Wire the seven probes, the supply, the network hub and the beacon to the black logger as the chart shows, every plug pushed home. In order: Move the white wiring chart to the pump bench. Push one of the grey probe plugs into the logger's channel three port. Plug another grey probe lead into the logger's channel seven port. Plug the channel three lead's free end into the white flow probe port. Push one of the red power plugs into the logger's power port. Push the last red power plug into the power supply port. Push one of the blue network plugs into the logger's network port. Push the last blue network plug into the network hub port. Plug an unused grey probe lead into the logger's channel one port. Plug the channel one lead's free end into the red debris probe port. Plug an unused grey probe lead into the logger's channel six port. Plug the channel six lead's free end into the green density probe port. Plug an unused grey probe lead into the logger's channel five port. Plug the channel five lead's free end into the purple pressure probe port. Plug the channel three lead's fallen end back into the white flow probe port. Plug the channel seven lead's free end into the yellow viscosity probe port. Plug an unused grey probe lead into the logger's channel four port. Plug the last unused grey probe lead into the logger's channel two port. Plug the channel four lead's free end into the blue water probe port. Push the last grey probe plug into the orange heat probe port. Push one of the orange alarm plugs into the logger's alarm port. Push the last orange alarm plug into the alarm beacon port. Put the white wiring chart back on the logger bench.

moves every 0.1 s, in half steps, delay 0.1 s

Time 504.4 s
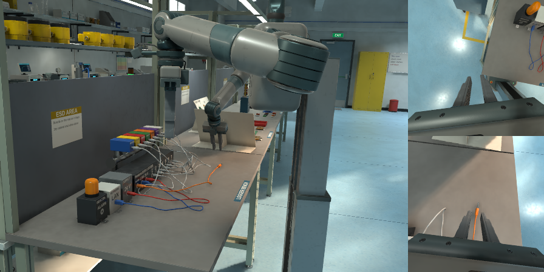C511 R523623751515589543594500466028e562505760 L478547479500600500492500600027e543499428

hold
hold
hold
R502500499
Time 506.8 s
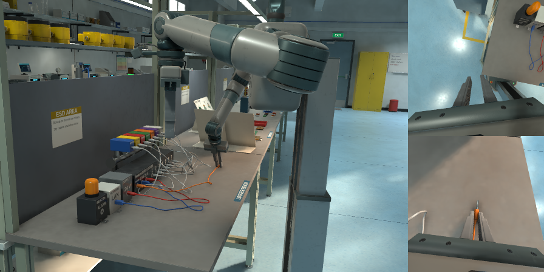C511 R526647755517588544593500464013e553519757 L478547479500600500492500600027e543499428

R499472494
R498448490
R498426486
R498420486
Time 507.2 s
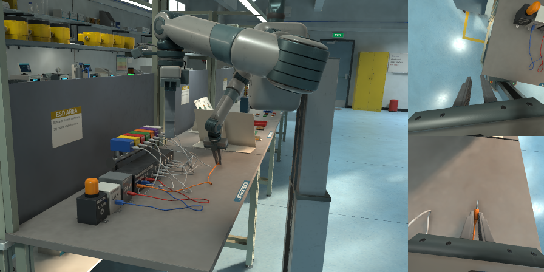C511 R526641754517588544593500464013e554517758 L478547479500600500492500600027e543499428

R496430486
R498454490500500500500
R500476496
hold
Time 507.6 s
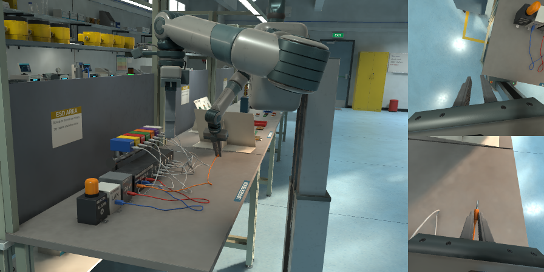C511 R525630751517588544593500464013e558510760 L478547479500600500492500600027e543499428

hold
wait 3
R501500497
hold
hold
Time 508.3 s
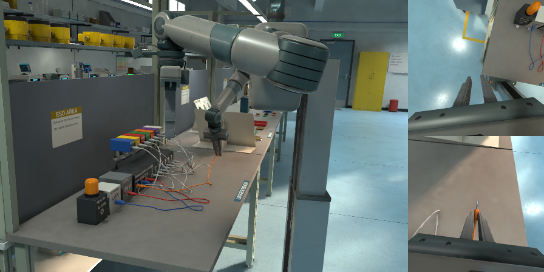C511 R525630751517588544593500464013e559509760 L478547479500600500492500600027e543499428

R502498499
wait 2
R500492480496492502500
R496486456491482504500e503488503
R492474421483470505500e511482504
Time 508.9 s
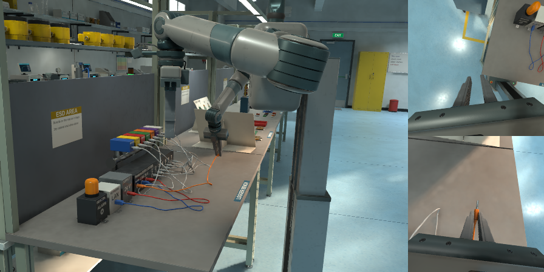C511 R525629749516589543594500466013e559509760 L478547479500600500492500600027e543499428

R489466394476460506500e512482503
R490460369471450504500e512484503
R489456357468446503500
R486454351468444501500
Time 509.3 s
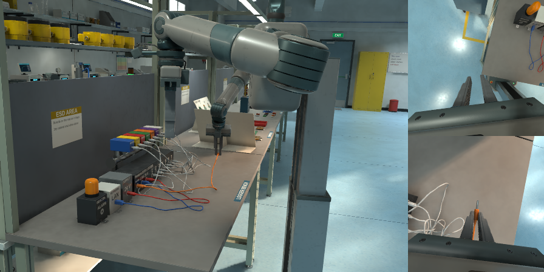C511 R522623730503595532600500492013e561506760 L478547479500600500492500600027e543499428

R486456350468446496500
R480462352470446496500
R476468353473448494500
R469476357480450493500e406552479
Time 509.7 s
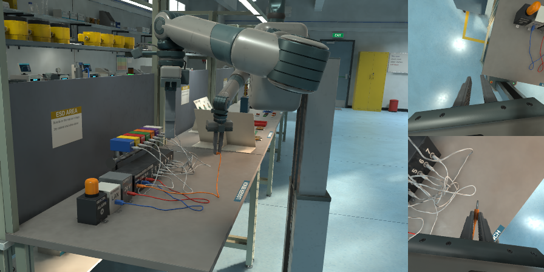C511 R519616703497599514597500526013e558508760 L478547479500600500492500600027e543499428

R462482360484452494500e381562466
R452488364489456494500e361568451
R447494366493458494500e353572437
R438502370497460497500e349574417
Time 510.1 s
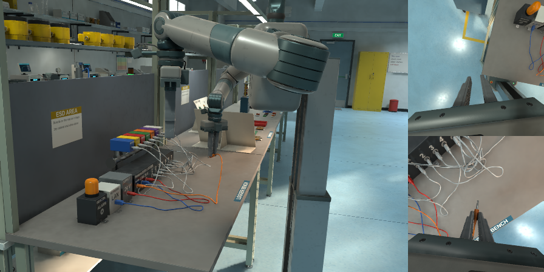C511 R511613678498600503585500553013e538519754 L478547479500600500492500600027e543499428

R432508372500462500500e350568403
R426512373502462504500e356560392
R424514374502464504500e365550384
R424516374502464504500e376540379
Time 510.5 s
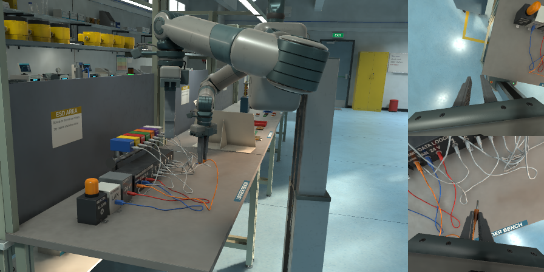C511 R498615654498600503569499572013e511531738 L478547479500600500492500600027e543499428

R422516374502464506500e388530376
R422514374501466506500e400520373
R424516374501468508500
R424518374502472510500
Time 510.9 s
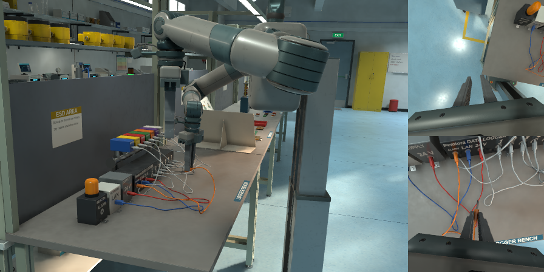C511 R484618631495600504552499585013e490538715 L478547479500600500492500600027e543499428

R425520376506474513500e433516363
R427522375504478515500e441512362
R427522375505480517500
R426524373504484520500
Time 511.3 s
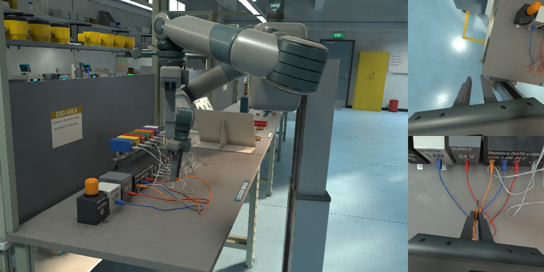C511 R470622608487599506538499593013e477541691 L478547479500600500492500600027e543499428

R426524373506488524500e475514354
R429528374507490525500e485512352
R430528373507492527500e494510348
R430528373506494528500e507514349
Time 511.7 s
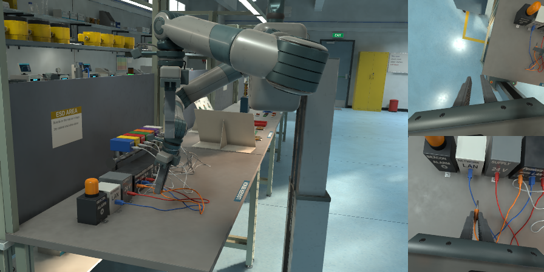C511 R456627585473596510531499595013e471543664 L478547479500600500492500600027e543499428

R428528378506494528500e516512354
R428528403504494524500e520508378
R428528429502496519500
R426530464501498513500
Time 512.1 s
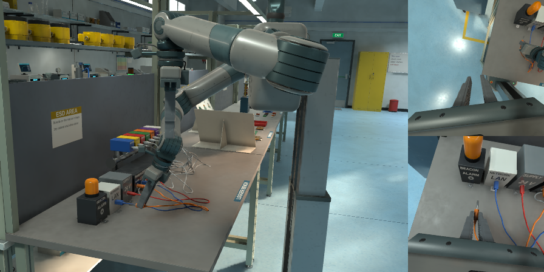C511 R443633564459590513527499596013e473545638 L478547478500600500492500600027e543499428

R425530488
R431526508
R445522513
R468512512
